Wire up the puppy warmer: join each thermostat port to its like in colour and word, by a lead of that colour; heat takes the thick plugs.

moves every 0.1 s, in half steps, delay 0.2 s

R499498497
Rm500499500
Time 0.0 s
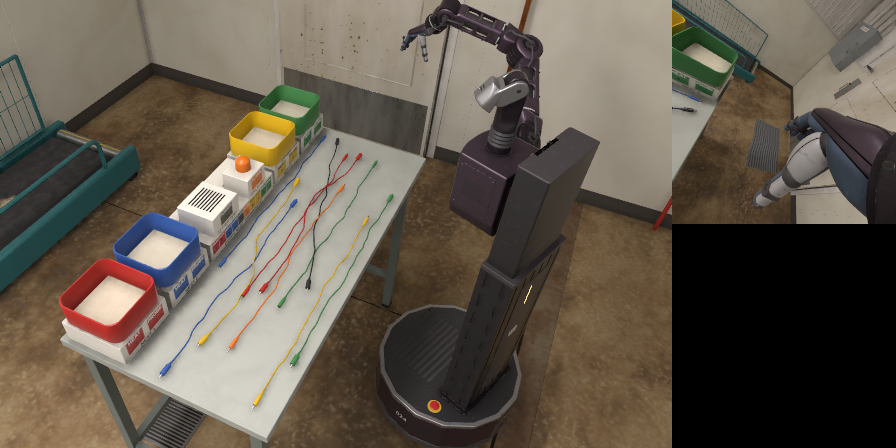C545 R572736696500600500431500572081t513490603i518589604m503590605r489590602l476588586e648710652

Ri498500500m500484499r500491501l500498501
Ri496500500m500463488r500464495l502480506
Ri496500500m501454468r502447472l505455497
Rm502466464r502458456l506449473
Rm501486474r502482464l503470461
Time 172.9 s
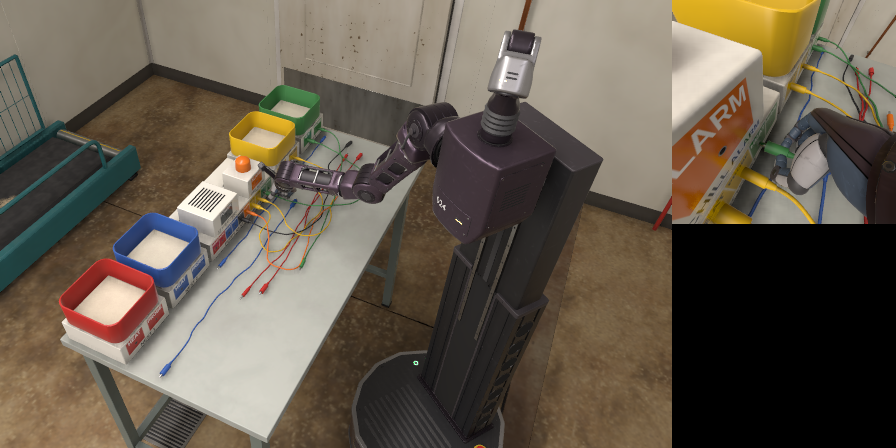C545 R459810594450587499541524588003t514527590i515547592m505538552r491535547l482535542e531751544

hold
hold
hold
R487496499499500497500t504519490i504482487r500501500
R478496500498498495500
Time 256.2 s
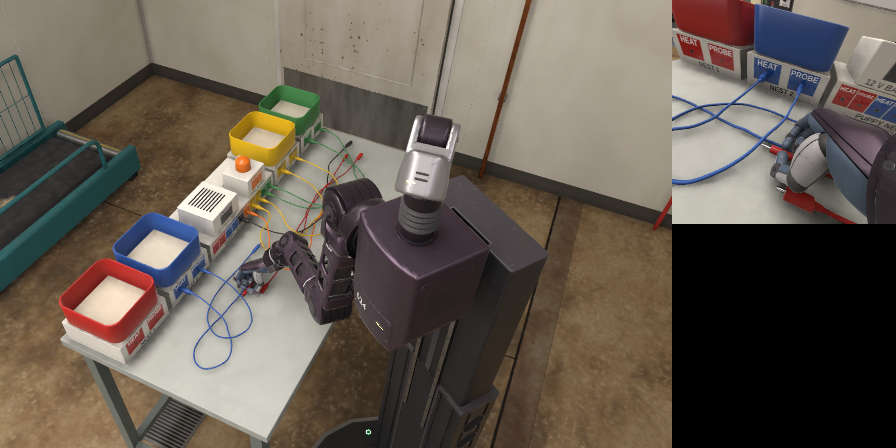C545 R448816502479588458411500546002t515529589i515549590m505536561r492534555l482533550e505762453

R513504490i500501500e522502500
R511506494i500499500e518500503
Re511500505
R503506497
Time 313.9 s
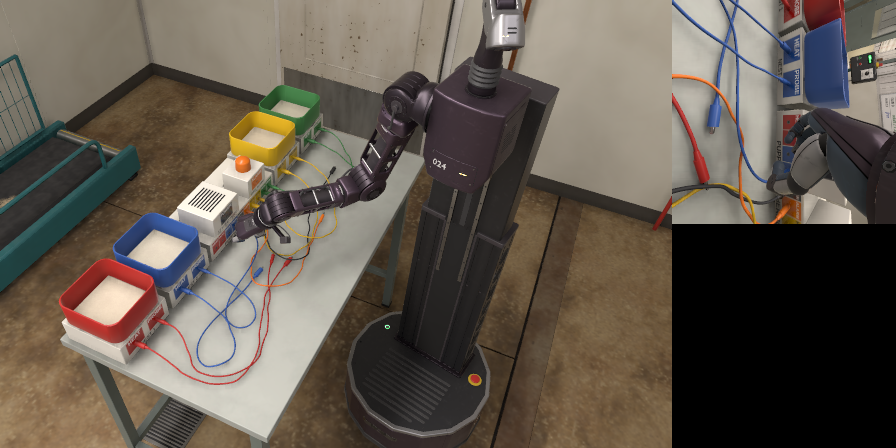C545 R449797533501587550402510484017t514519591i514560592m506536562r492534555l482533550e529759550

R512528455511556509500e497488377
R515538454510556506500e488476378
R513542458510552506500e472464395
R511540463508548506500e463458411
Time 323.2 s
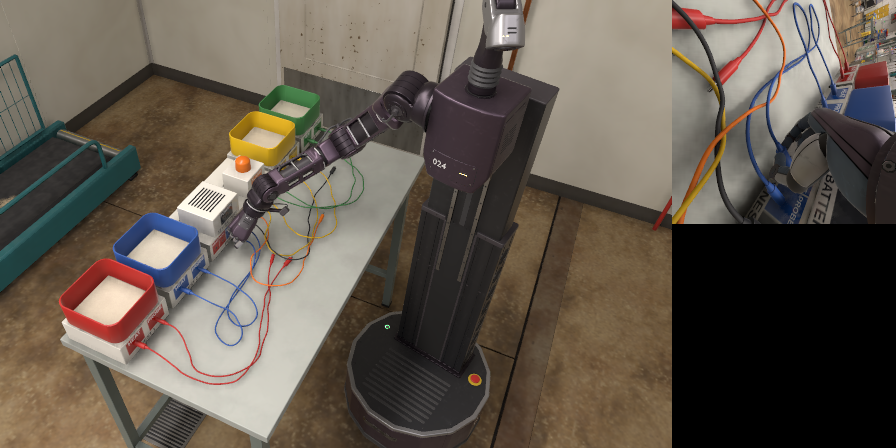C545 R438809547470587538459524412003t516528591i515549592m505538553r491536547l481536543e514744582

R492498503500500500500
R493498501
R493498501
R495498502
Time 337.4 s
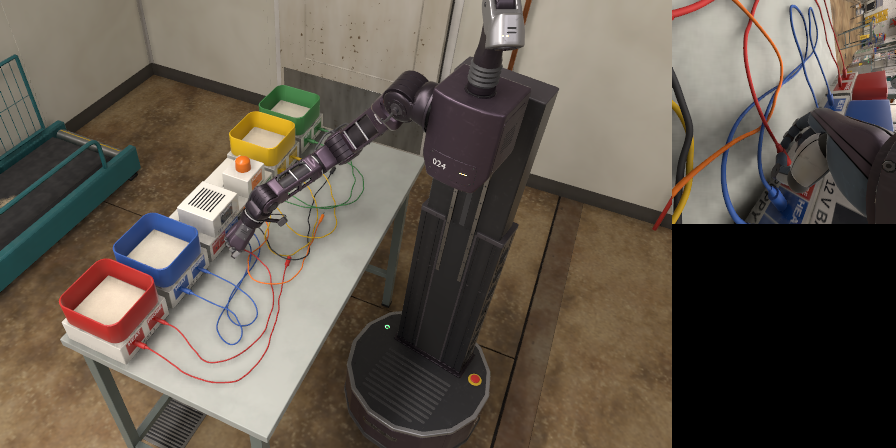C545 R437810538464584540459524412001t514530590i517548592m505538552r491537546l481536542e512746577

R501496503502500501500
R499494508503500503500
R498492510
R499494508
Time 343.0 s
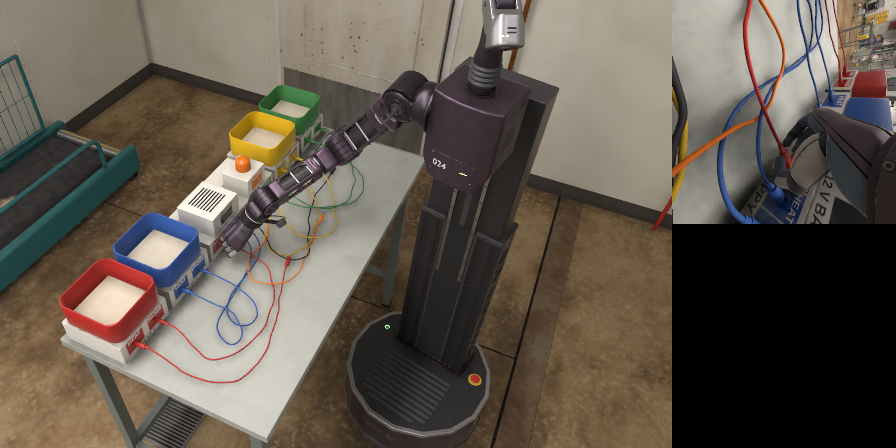C545 R434810540455578543458524412008t515525591i515554592m506536563r492534555l482533550e514747577

hold
hold
R501498498499500502500t500504500i501495500
hold
Rt500504500i501495500
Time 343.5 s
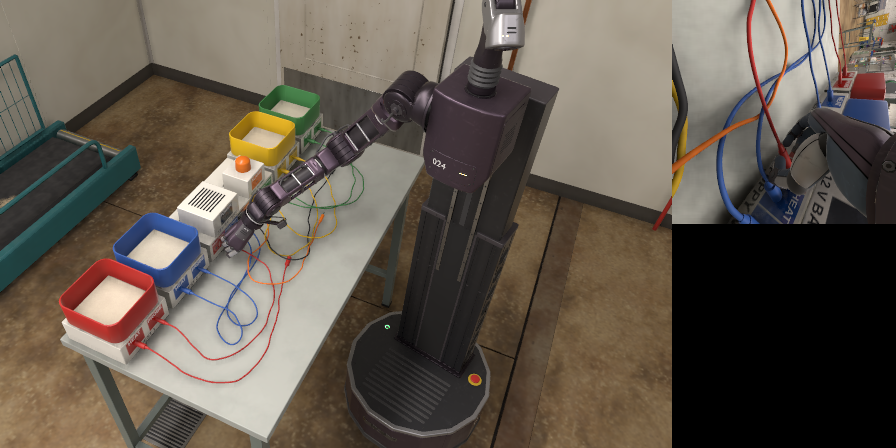C545 R434810540454577543458524412005t515527591i515551592m506536563r492534555l482533550e514747576

R503498499502500501500i500495500
Rt500499499i500499499
Rt500502497i500497497m500500499r500500499l500500499
Rt501506496i501494496m500500497r500500497l500500498
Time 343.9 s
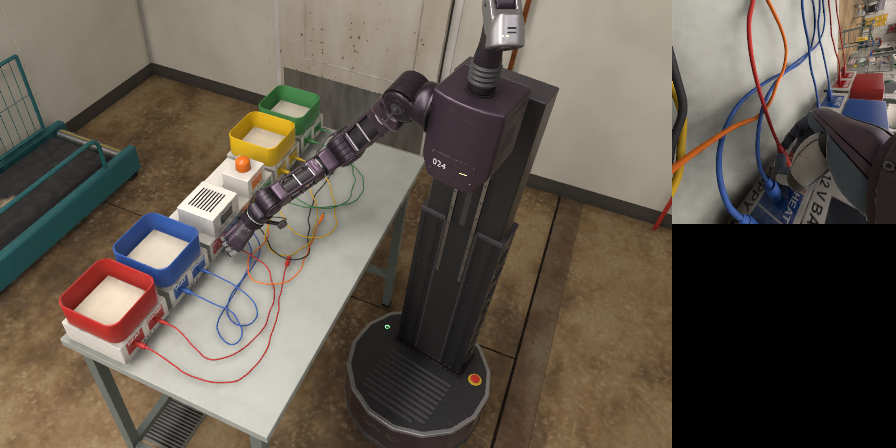C545 R434810540453577544458524413002t514528591i515548592m506536563r492534555l482533550e514747576

Rt501507497
R501500498t501508497i501493497m500500497r500500498l501500498
Ri501492497m500500497r500500498l501500498
Rr500500498
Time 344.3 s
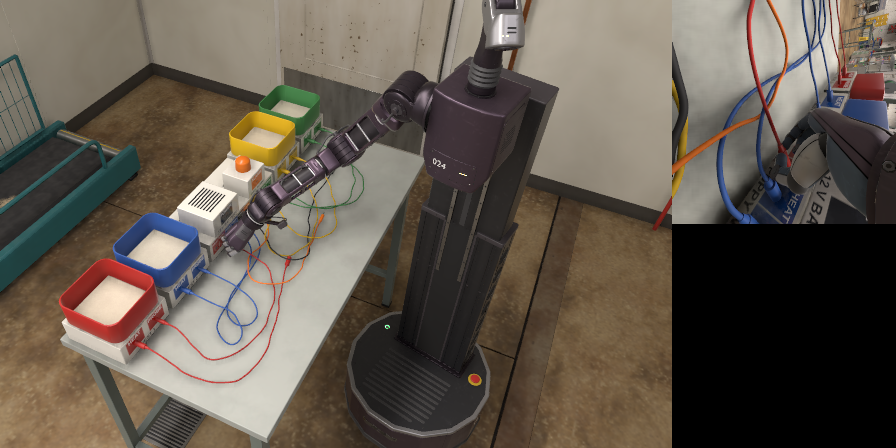C545 R434810540453577544458524413001t515529590i515548591m506537559r492534553l482533548e514747576

Rt501507497i501493497m500500497r500500498l500500498
Rt501505498i501496498r500500498l500500498
R503496499497500497500t501504498i501497498m500500497r500500498
R505492498494502489500m500501498r500501499l500501499
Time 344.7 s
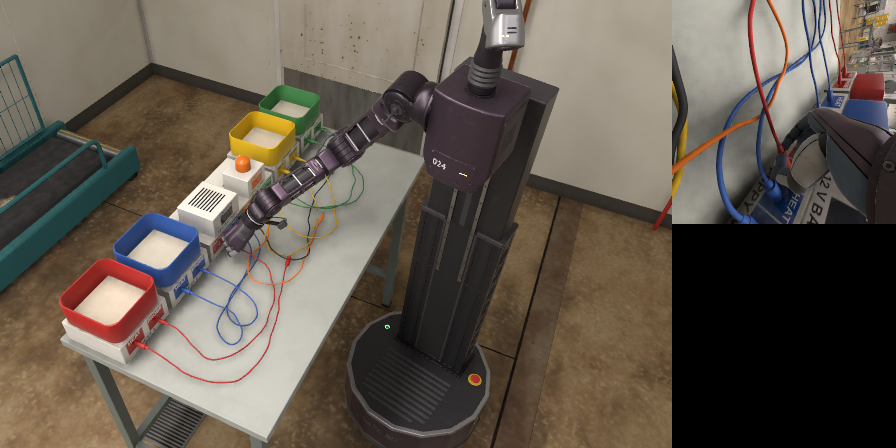C545 R434810540453577544458524413001t515528590i515547592m506537556r492534550l482533546e514747576

R503490497493502486500
R498494499
R493498501
R492500503i500496498r499501499l500501499
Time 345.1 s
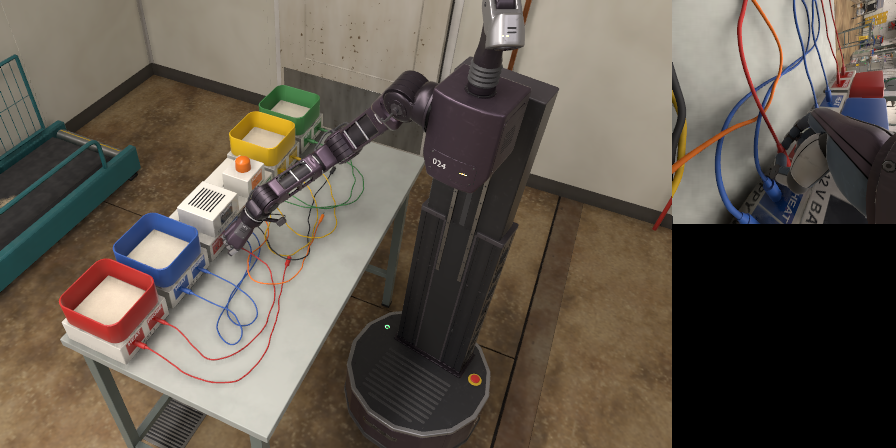C545 R434809539459581541459524412002t515528590i516547591m506538554r492534549l482534545e512745578

R495498502
R497498503t500505498
Ri501495498r500501499l500500499
Rt499506497i501494497m500500499
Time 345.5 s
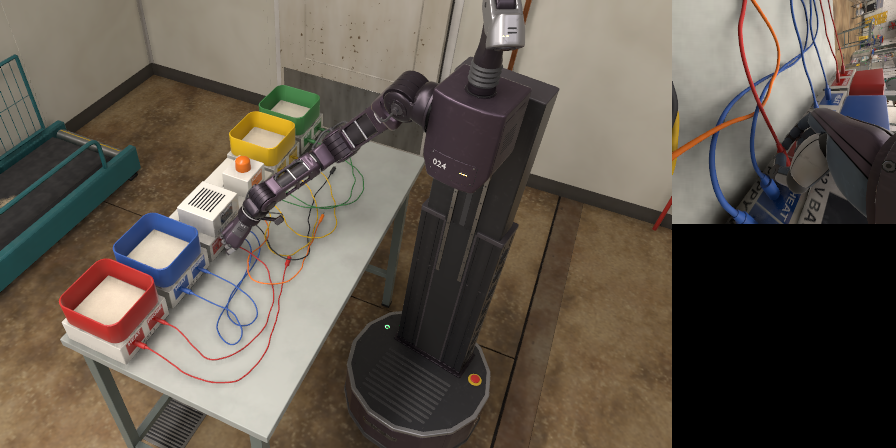C545 R433809540459582541459524412002t515528590i515547591m506538554r491535548l482535544e511744578

Rt500507497i502493496r500501499
Rt500508497i502492496
Rt500510495i502490494
Rt501517491i502484489m500500501
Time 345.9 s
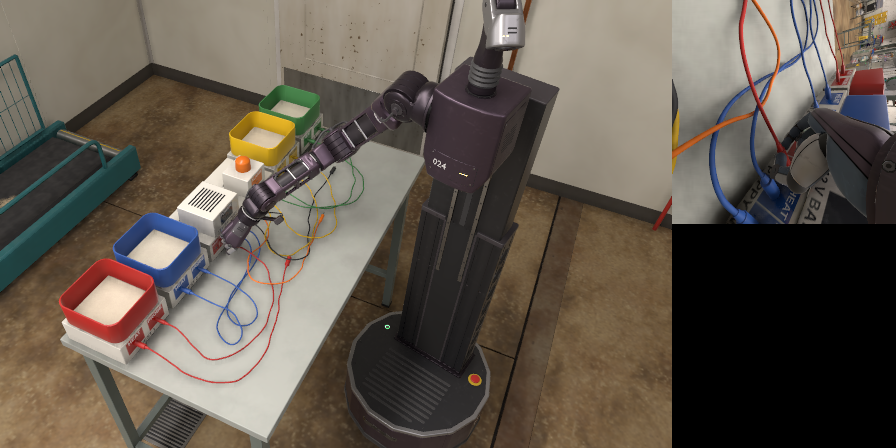C545 R433809540459582541459524412001t516529590i517547592m506538553r491536547l482535543e511744578

R497498501t502521487i503481485
R494498504i505481485m499500500
R491498507t503522486i505480484m500500499
R488498508t502522486
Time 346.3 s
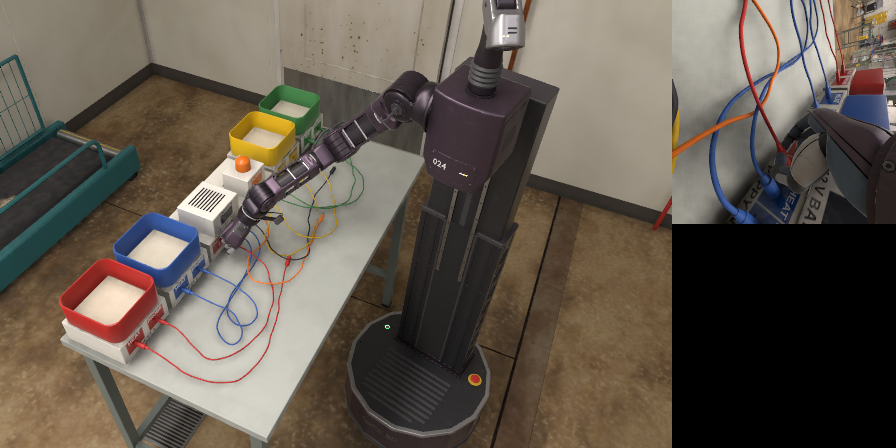C545 R433809540459582541459524412001t515529590i516547592m505538554r491536547l482535543e510744578

R488500508
R491498507
hold
R491498505500500500500
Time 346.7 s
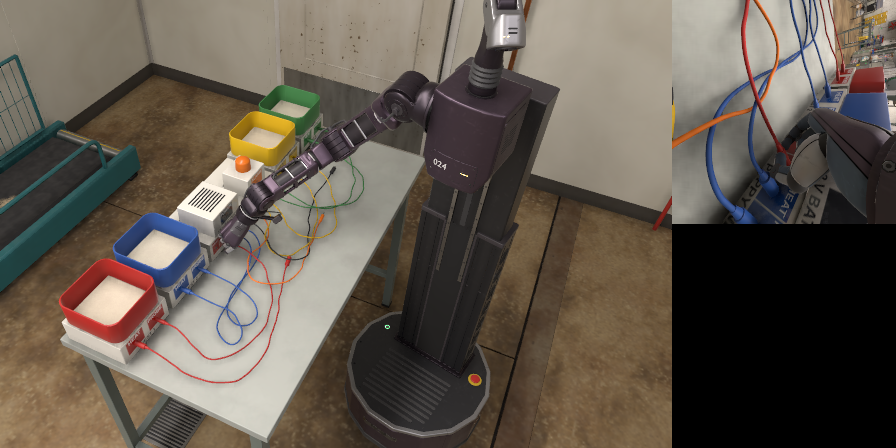C545 R432809541459582541459524412001t515529591i515547592m506538553r491536547l482535543e509743578

hold
hold
hold
R497498503t500512494i502488494
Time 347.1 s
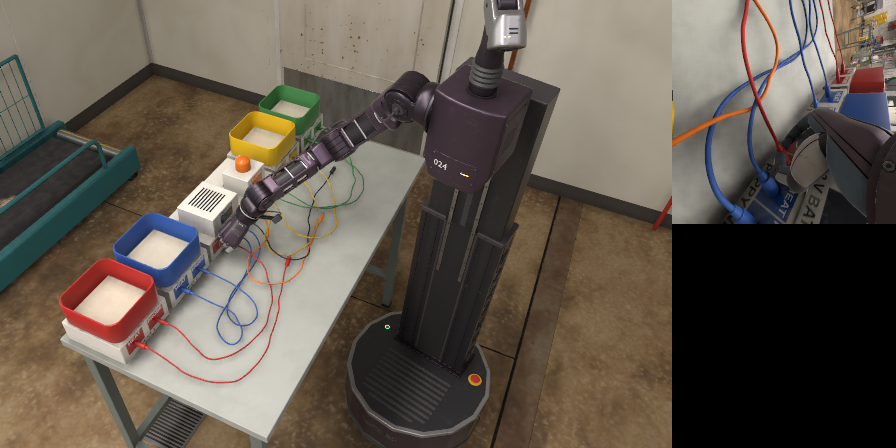C545 R432809541460582541460524412001t516529591i516547592m506538553r491536547l482535543e509743578

R502498501t500500499i500499500
Rt500498500i499502500
R504500500t500495500i499504500
R508500497498502490500t500495500i499504499
R512502492492506482500t500497500i500503500
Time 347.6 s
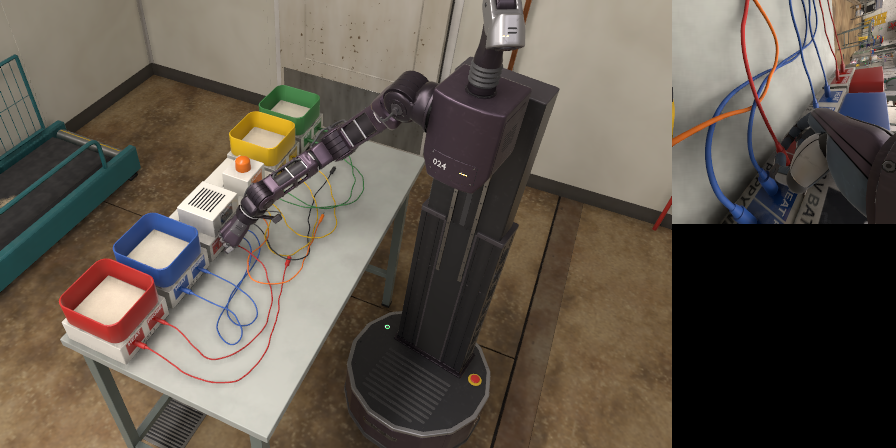C545 R432808541459582541459524412003t516528590i515549592m506538553r491536547l482535543e510743578

R510500491488508476500i500503500m500500502r500500501l500500501
R510502491488506476500t500501500m500500505r500498503
R507500494t499501500m500498506r500497504l501498504
R505500498496502494500m500499506r500499505l500499503
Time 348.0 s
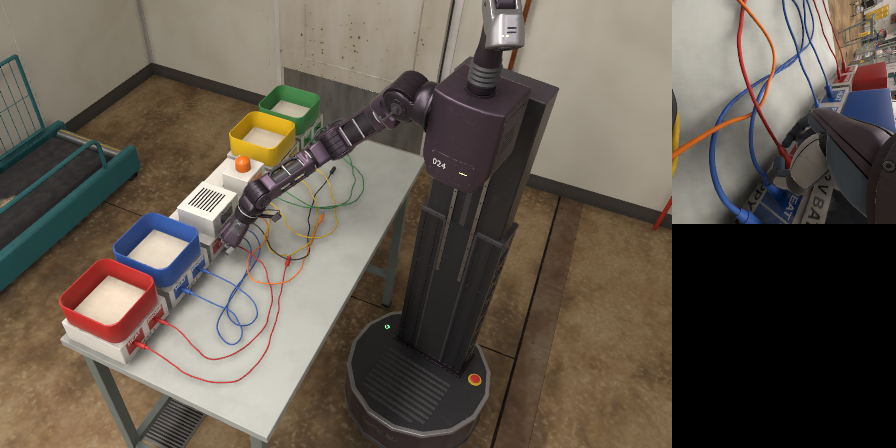C545 R434809540471588538459524412009t516524590i515553592m506537554r491536548l481535544e506741578

Rm500500504l501498503
R503498499500500500500m500501503r500501503l501499502
Rr500500502l501499502
R501498498t500505500i500495500r500499502l500500502
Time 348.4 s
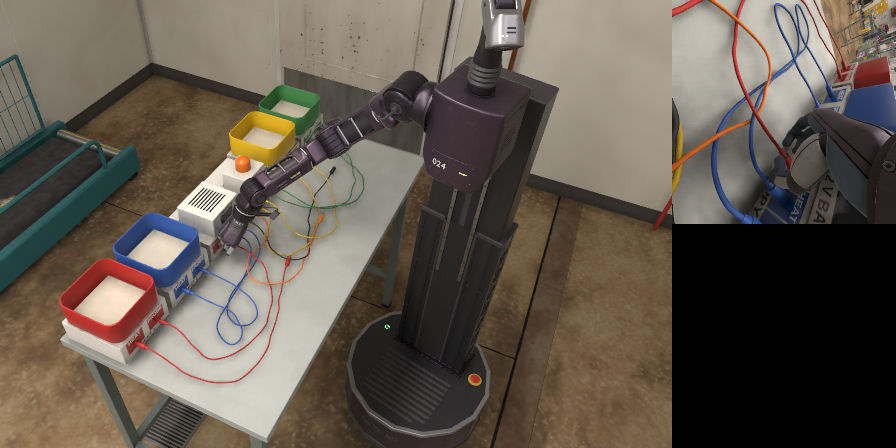C545 R435809540476590536459524412008t515525590i515554592m506537562r491534554l482532548e506741578

R499498497
R499498497502500501500i501495500r500500501
Ri501495500
Rt500502500i501495500
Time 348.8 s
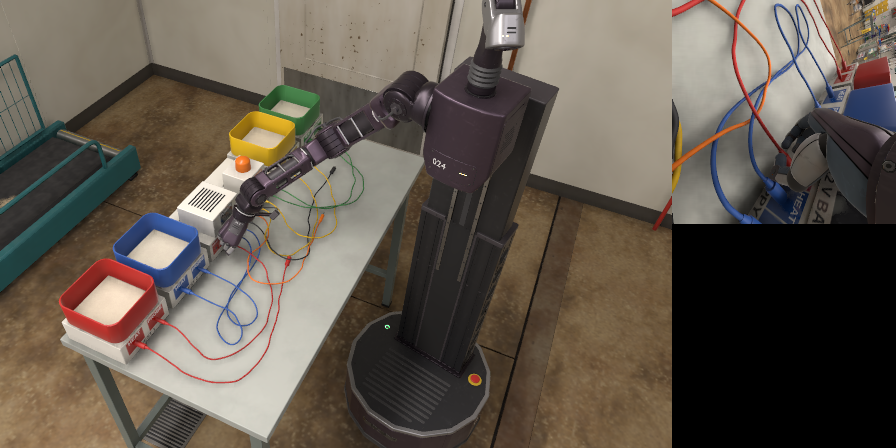C545 R434809539476590536459524412002t515529591i515549592m506537562r492533556l482532550e506741577

Rt499498500i500495500
R501500498t500501498i500498498
R496500500t501507496i501494495m500500498r500500498l500501499
R491498505t501513493i502491493m500500497l501500498
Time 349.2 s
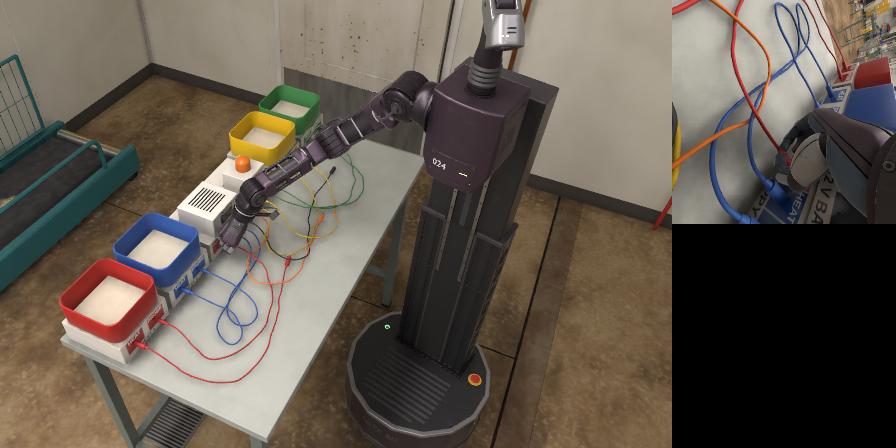C545 R434809539475590536459525412000t515528591i516545592m506537562r492534556l482532550e506741577

R485496509t501513493i502490493r500500497l501500498
R478496512t501513493i503488492m500500497l501500498
R470496516i502488493r500500498l501500498
R469496517m500500497r500500498l500500498
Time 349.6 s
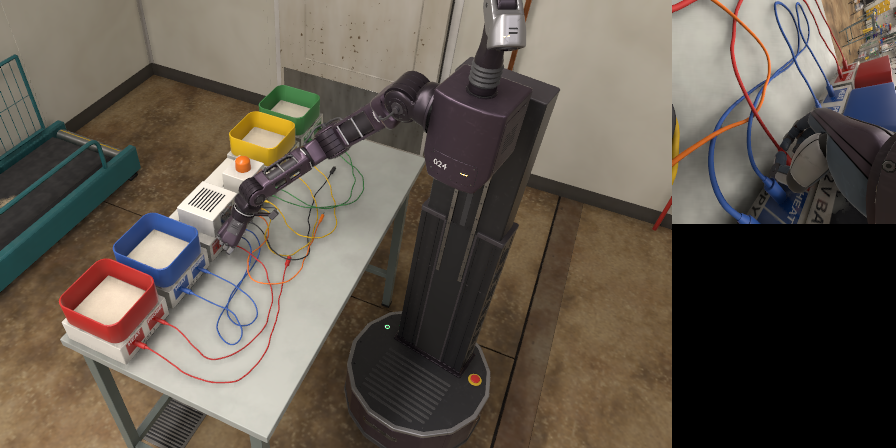C545 R433809540476590536460525412000t516530590i516545591m506537558r492534553l483533547e504740577

Rr500500498l500500498
R482496512
R489498506m500500498r500500498l500501498
R493498506
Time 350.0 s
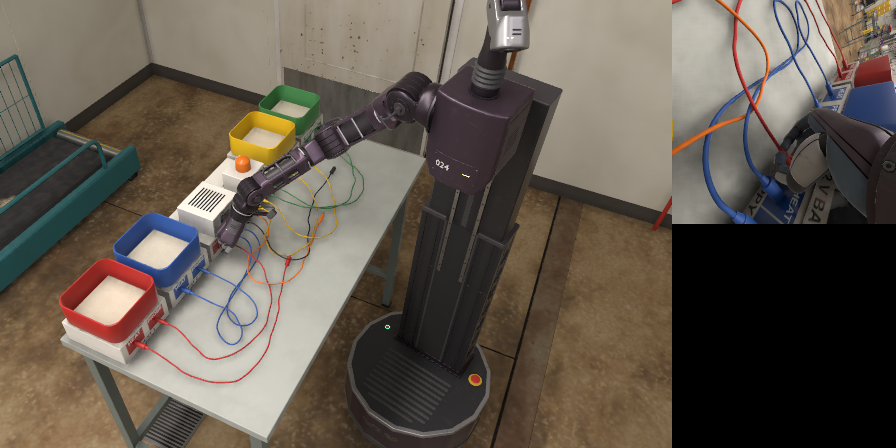C545 R433809540475590536460525412000t516530590i516545590m506537556r492534551l483533545e504740576

R493498506
Rm500501498r500501498l500501499
hold
hold
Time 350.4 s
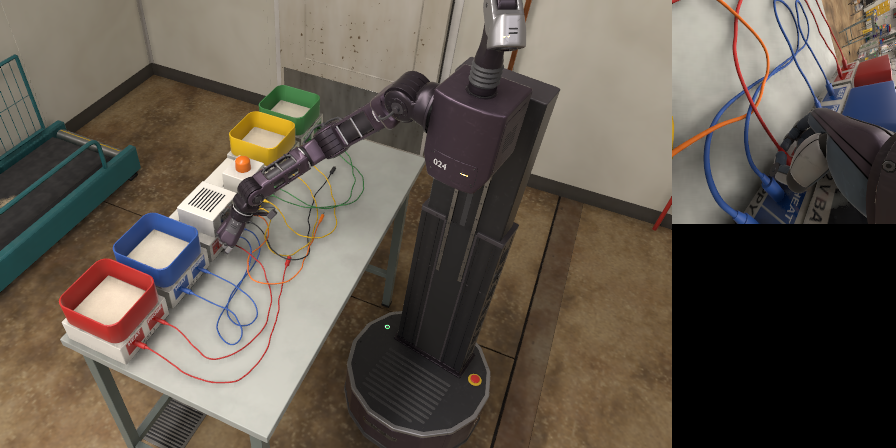C545 R433809540475590536460525412000t516530590i516545591m506538553r492534548l483534543e504740577

R497498503t500512494i502490494m500500501r500501500l500500501
R500498500t499505498i500497498m500499504r500500503l500499502
Rt499498500i499506500m499500505r499501505l500499504
R500498500t499496501i499509501m499499504r500499506l500498504
R501498498t499495501i499509501m500500503r500500503l500499503e503506497
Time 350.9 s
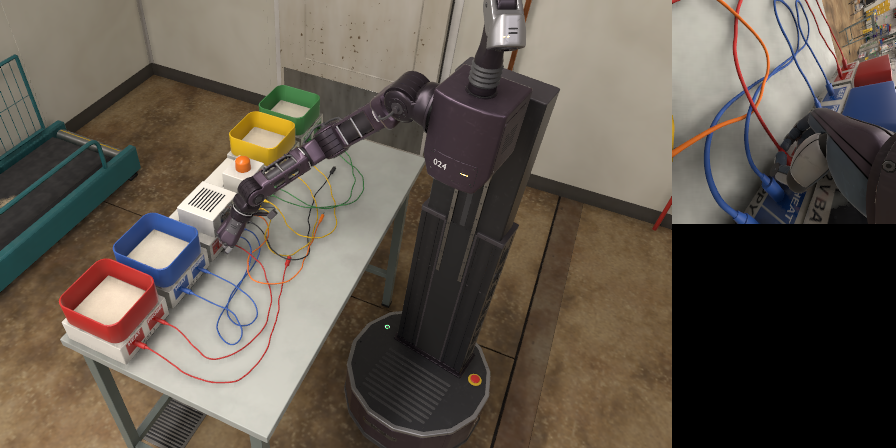C545 R433809540475590536459525412000t516530590i516545591m506537555r492535549l482534544e505740577

R502498496i499505501m500500502r500500502l500499503
R504498495i500501500m500500504r500500502l500500503
R504498495l500500504
Rm500500502
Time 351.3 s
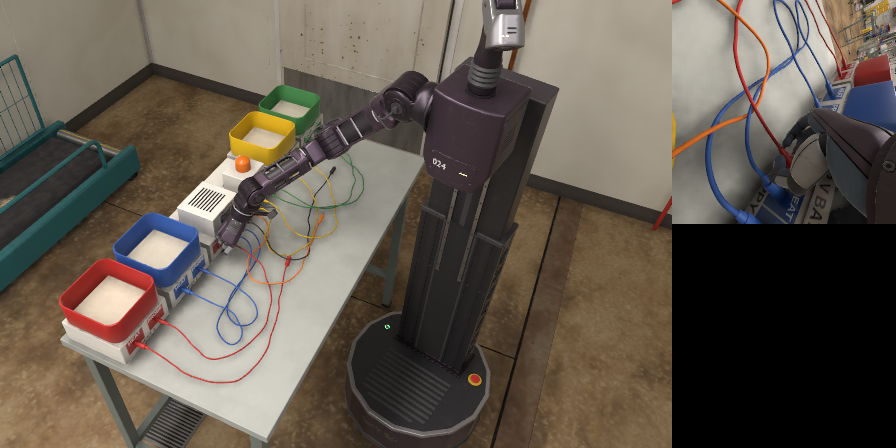C545 R433809540475590536459524412008t515525590i515554592m505537559r492534554l483532548e505741577

Rm500500501l500501501
Rt500501500
Rl500500499
Rl500500499
R503494497t499494500i499505500
R506488496
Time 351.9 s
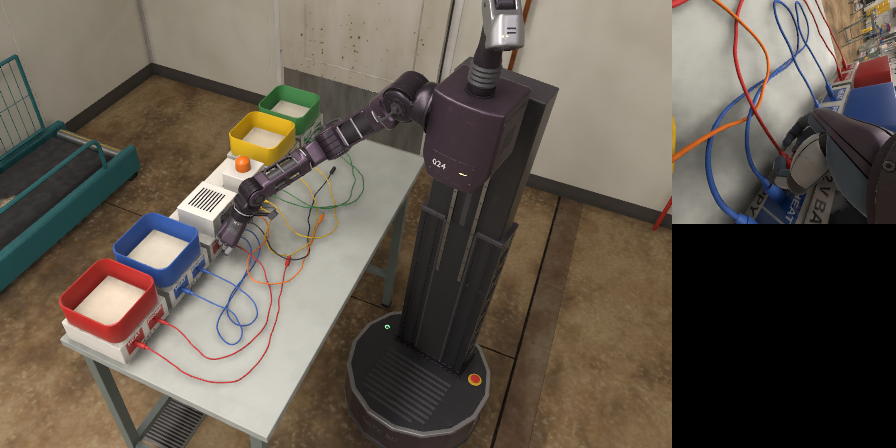C545 R433809540475590536459525412008t514525590i515554592m505537562r492534556l482533551e505741577

R514478493503502499500t500495500
R521466485505508498500
R528462475509518495500
R533462462514530493500
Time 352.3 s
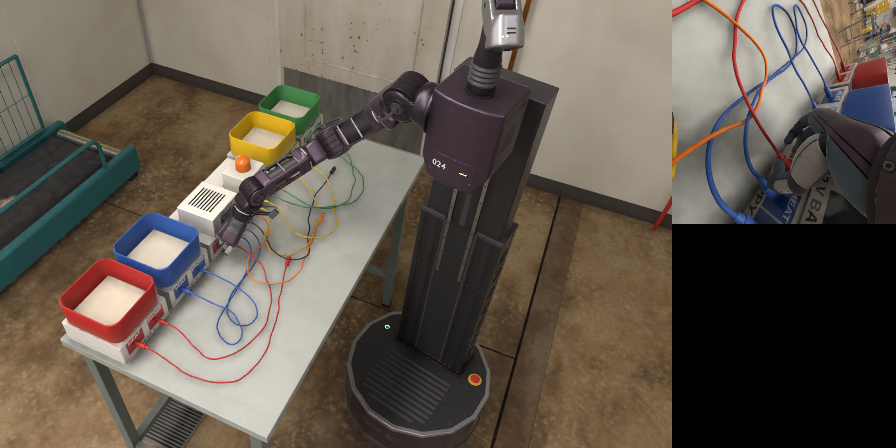C545 R435806539476590538459526413016t514520590i514559592m505537562r492534556l482533550e506741578

R536466454519540491500
R538468449522548488500
R534470445518546488500e457490452
R531476450514538488500e413434486
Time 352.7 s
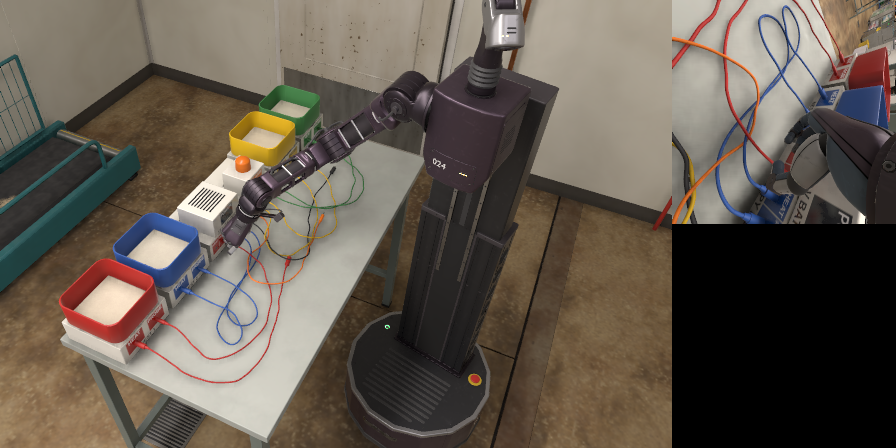C545 R443798531493585552440538430016t514519590i514559592m505537562r492534556l482533550e506745571

R526484468511532489500e393398503
R528490484511534489500e401394494
R537490483509542495500e416402478
R546490482506550500500e429408467
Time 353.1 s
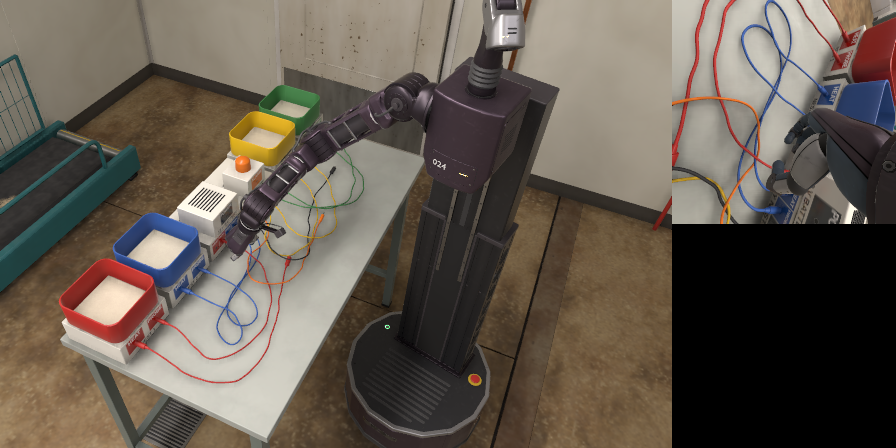C545 R448795523510581558429547447016t514519590i514559592m505537562r492534556l482533550e489730568

R554494485504554506500e444418462
R558500491504556512500e456428456
R559512503505554519500e466446451
R556522512506548526500e475462444
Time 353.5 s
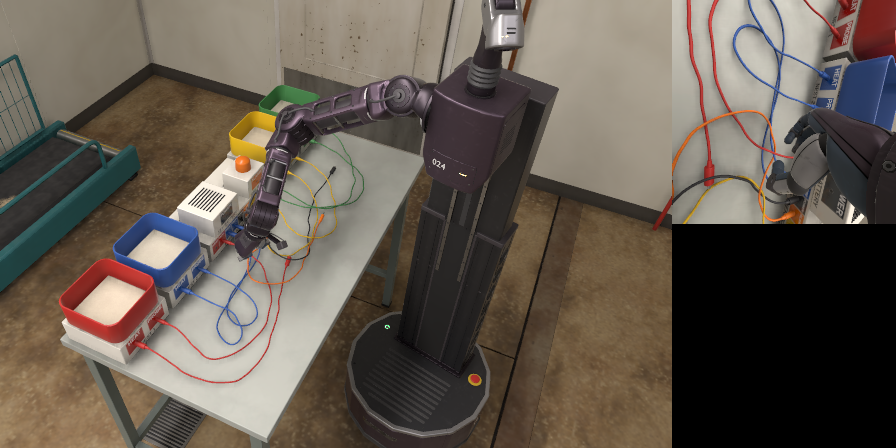C545 R458793520527579555415546474016t514519590i514559592m505537562r492534556l482533550e477714560

R554538522510540534500e483478430
R548550531514534540500e492492414
R544554535515528543500e501506399
R537550535516524541500e511516394
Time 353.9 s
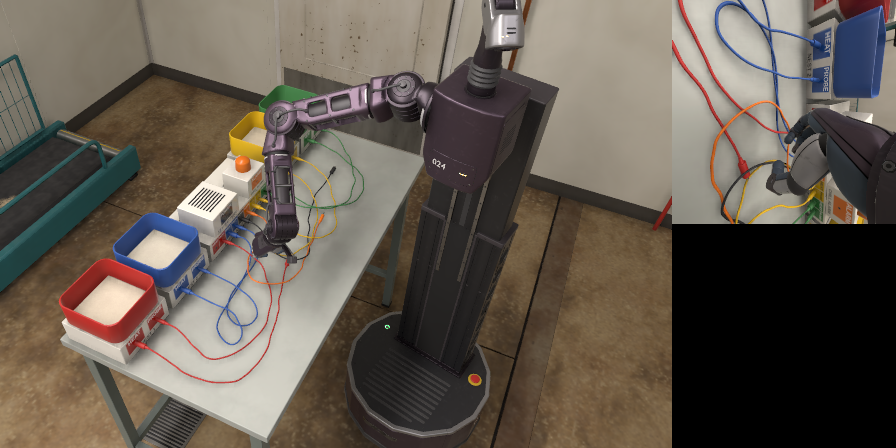C545 R468799523527582551404529504016t514519590i514559592m505537562r492534556l482533550e474709547

R528536527513518531500e517520416
R519522517509514519500e517518444
R511512509504508510500e510510472
hold
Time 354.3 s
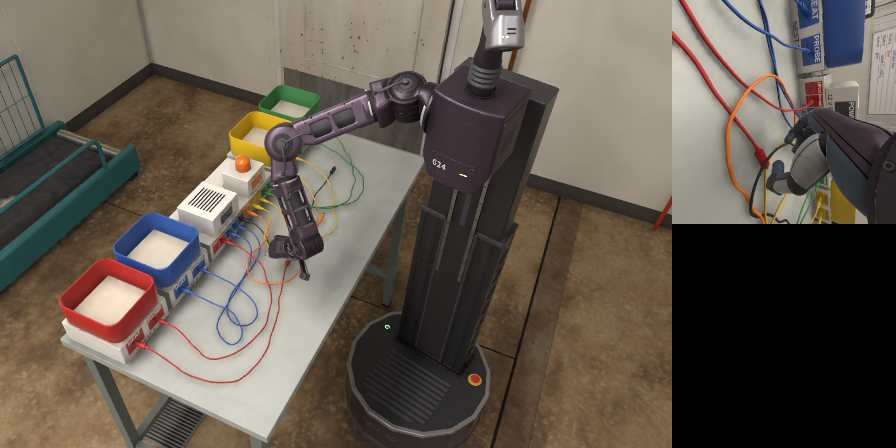C545 R474808528514582555402504520016t514519590i514559592m505537562r492534556l482533550e476712530

hold
hold
hold
hold
